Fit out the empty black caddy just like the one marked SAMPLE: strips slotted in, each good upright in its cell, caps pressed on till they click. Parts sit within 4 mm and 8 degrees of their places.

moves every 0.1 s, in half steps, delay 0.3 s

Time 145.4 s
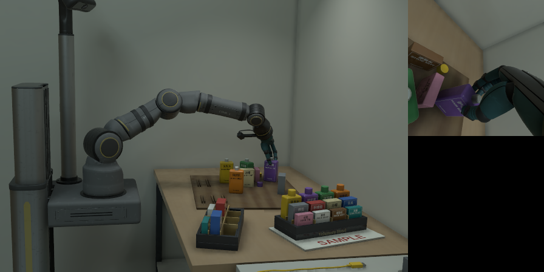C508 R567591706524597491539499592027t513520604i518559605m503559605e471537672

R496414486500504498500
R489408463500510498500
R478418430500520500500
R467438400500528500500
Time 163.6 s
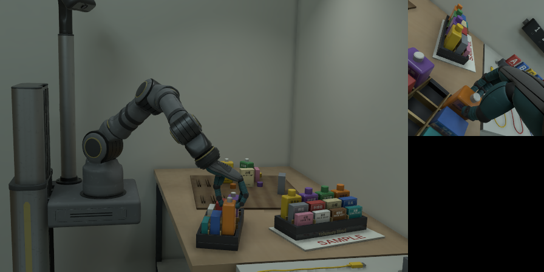C508 R519585548503600508599498485027t512520604i517559605m503559605e464526617

hold
R502506502
hold
R500500500
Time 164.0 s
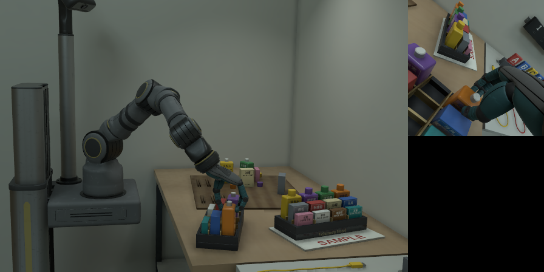C508 R519588548503600508599498485027t512520604i517559605m503559605e464527617

hold
hold
hold
Rt500506499i500496500m500498500
Rt499500500i500499500m500499500
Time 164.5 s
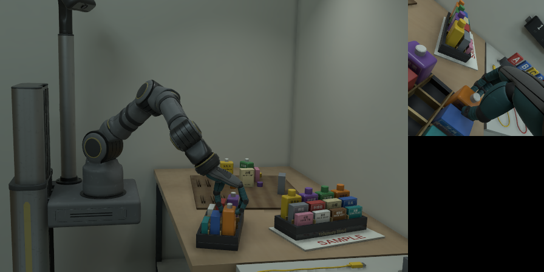C508 R519589548503600508599498485027t512520604i517559605m503559605e464527617

Rt500499500i500501500m500501500
Rt500499500i500502500m500502500
Rt500498500i500503500m500503500
Rt500497500i500503500m500503500
Rt501495500i500504500m500504500
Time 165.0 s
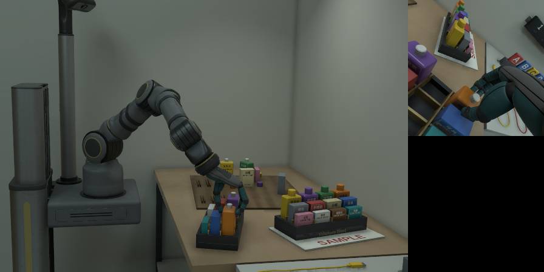C508 R519589548503600508599498485030t512518605i517560605m503560605e464527617

hold
hold
Rt500499500
R500492500i500501500
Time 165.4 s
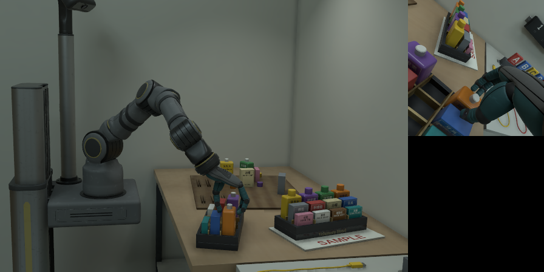C508 R519589548503600508599498485039t512513605i517565605m503565605e464527617

R500476500e501498506
R504460512
R509452531
R515456561498498500500
R519464588
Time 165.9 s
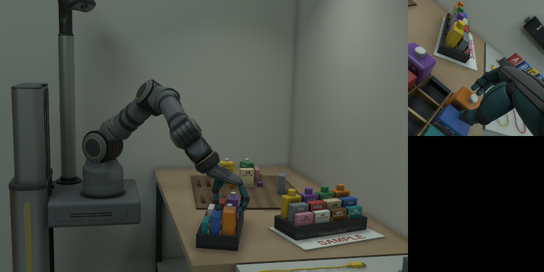C508 R518587548503600508599498485040t512513605i517565605m503566605e464527617

R524472612496496501500
R528480625496496501500
R529484631496494501500e459452583
R531488631496494501500
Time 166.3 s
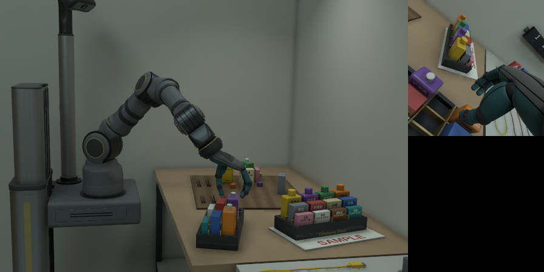C508 R522579561503600506599498486040t512513605i517566605m503566605e461519628

R529490631
R529492631496496501500
R529494633496496503500
R531496633496494501500
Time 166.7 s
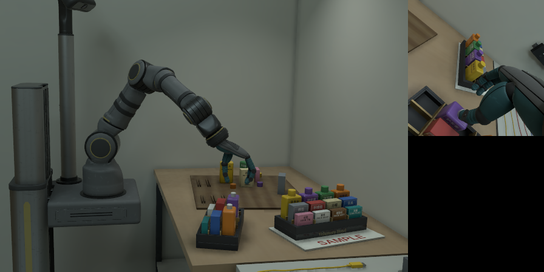C508 R526577583503600504599497489040t512513605i517566605m503566605e453511641

R531496633
R531498633498496500500e464490533
R529498633496496501500
R531500633496494501500
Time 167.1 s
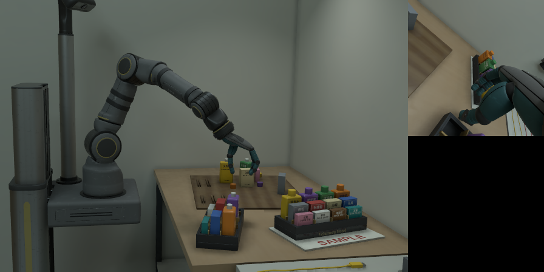C508 R531576603502600502600498491040t512513605i517566605m503566605e446507647

R531500633496494501500
R531502631
R529502633496496501500e503516562
R529504631496496501500e506522570
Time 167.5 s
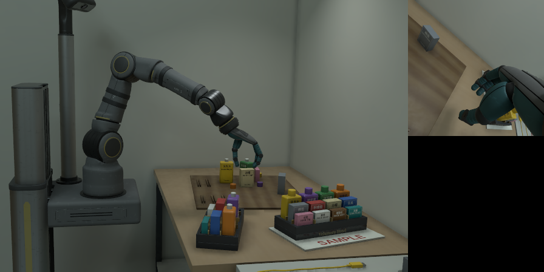C508 R536576628502600499600498494040t512513605i517566605m503566605e440506654

R529506631496494501500e509526574
R531508631
R531508631498496500500
R531510631496496501500
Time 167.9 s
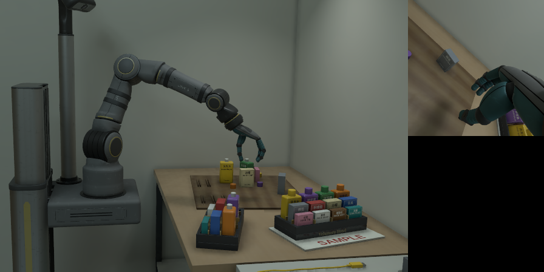C508 R541577648502600497600498496040t512513605i517566605m503566605e440508662

R529512631496494499500
R529516631496494499500
R529518629
R529522629496496501500
